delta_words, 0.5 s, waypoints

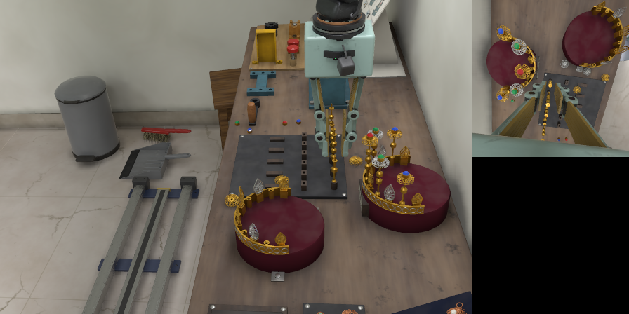R 150 607 901, 0 100 0, -99 0 11, 25. Camera 730, -5 57 82, 100 8 0

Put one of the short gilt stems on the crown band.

R right 1 down 46 tipaway 0
